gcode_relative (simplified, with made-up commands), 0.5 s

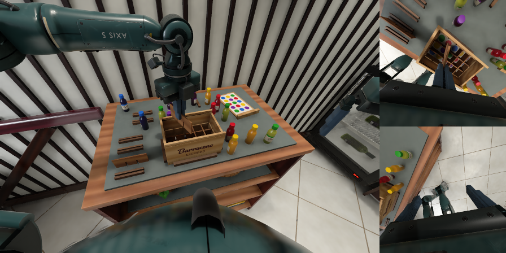R 336 -336 231, 0 0 -100, -43 -90 0, 110. L 440 65 185, 0 0 -100, 68 -73 0, 2. Base. Head 5 45. Camera 110 7 467, 70 6 -71, 9 -100 0

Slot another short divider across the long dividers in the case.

T2 G91 G1 X10.6 Y-13.4 Z-4.5 A-0.3 B-0.2 C-5.6 S0.0
